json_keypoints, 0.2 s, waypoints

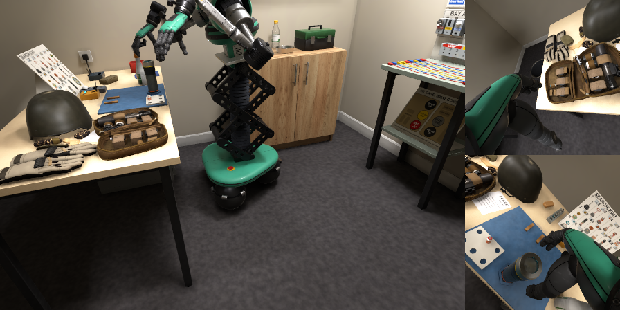R 453 -9 973, 0 1 -100, 96 29 0, 78, tips 15 0 124, 24 93 126, 6 93 125, -10 40 67, -21 39 60. L 346 478 1032, 0 1 -100, -85 -53 -1, 96, tips 15 12 123, 21 -106 124, 4 -106 125, -12 -107 122, -28 -104 102. Base. Camera 388 1541 1207, -19 -84 -51, -97 25 -5
{"right": {"points": [453.5, -10.7, 1093.3, 406.3, -23.6, 973.3, 499.9, 5.1, 973.4], "thumb": [14.9, 0.2, 124.1], "index": [23.6, 93.2, 125.9], "middle": [6.1, 92.9, 125.4], "ring": [-9.6, 40.2, 66.5], "little": [-21.3, 39.1, 59.9]}, "left": {"points": [345.5, 476.7, 1151.9, 296.6, 447.3, 1031.4, 395.0, 508.7, 1032.3], "thumb": [15.1, 12.0, 123.1], "index": [21.1, -105.7, 124.2], "middle": [4.0, -106.2, 125.3], "ring": [-12.5, -106.9, 121.5], "little": [-28.1, -104.4, 102.2]}, "base": [0.0, 0.0, 0.000]}

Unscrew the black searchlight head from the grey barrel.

{"right": {"points": [455.0, -9.0, 1087.6, 406.4, -1.0, 967.7, 503.1, -15.5, 967.4], "thumb": [15.1, 0.2, 123.9], "index": [23.6, 94.0, 125.6], "middle": [6.1, 93.8, 125.4], "ring": [-9.7, 40.3, 66.6], "little": [-20.9, 39.8, 59.5]}, "left": {"points": [345.8, 476.8, 1151.7, 296.8, 447.3, 1031.3, 395.3, 508.7, 1032.1]}, "base": [0.1, 0.0, 0.000]}
